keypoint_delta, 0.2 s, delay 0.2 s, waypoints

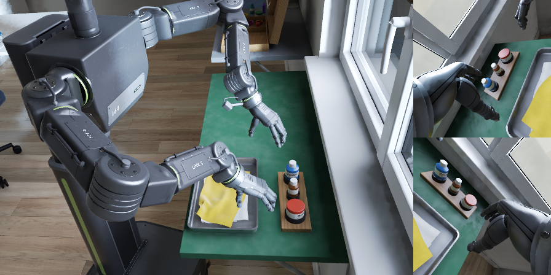R 61 764 700, 0 100 0, 100 0 0, 65, tips 12 0 104, 18 78 106, 4 78 106, -11 79 102, -23 80 90. L 117 728 928, 0 100 -1, -81 0 58, 81, tips 12 11 103, 18 -89 104, 3 -90 105, -11 -90 102, -24 -88 86. Base. Camera 901, -5 61 79, 100 9 0

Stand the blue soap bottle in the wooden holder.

done
